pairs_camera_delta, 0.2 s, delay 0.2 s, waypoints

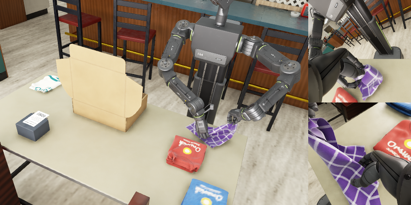R 303 163 1539, 40 36 85, 1 92 -39, 45, tips 13 11 105, 17 68 106, 4 68 105, -10 69 102, -23 70 91. L 428 106 1455, -14 73 67, 34 67 -65, 0, tips 11 -31 105, 17 -40 105, 2 -42 106, -10 -38 102, -23 -40 92. Base. Camera 1031, 9 -81 -58

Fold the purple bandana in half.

R: position x=+0 y=-13 z=+15 rotation rx=+0.1 ry=+0.0 rz=-0.1 grip=+1 thumb thumb_x=+0 thumb_y=+0 thumb_z=+0 index index_x=+1 index_y=+0 index_z=+0 middle middle_x=-1 middle_y=+0 middle_z=+0 ring ring_x=+0 ring_y=+0 ring_z=+0 little little_x=-1 little_y=+1 little_z=+0 | L: position x=-1 y=+0 z=+0 rotation rx=-0.5 ry=+0.6 rz=+0.2 thumb thumb_x=+4 thumb_y=-24 thumb_z=-11 index index_x=-1 index_y=+13 index_z=-6 middle middle_x=+2 middle_y=+8 middle_z=-4 little little_x=+0 little_y=-1 little_z=+0 | base forward=+0 left=+0 turn_left=+0.0
